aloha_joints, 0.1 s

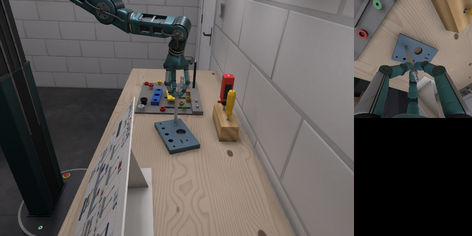R joints 17 57 31 22 -101 62, 617 -157 162, 5 -26 -97, 22 -94 26, 8, tips 0 -12 152, 11 6 152, -11 6 152. Torso joints 831. Base. Camera 566 -1008 547, 6 86 -51, 100 -4 4
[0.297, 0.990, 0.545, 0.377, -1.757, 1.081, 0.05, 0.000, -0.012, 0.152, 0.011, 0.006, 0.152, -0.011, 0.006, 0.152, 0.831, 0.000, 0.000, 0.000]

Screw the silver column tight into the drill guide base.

[0.306, 0.947, 0.642, 0.442, -1.590, 1.570, 0.00, 0.000, 0.003, 0.144, -0.009, -0.004, 0.139, 0.008, -0.004, 0.139, 0.831, 0.000, 0.000, 0.000]
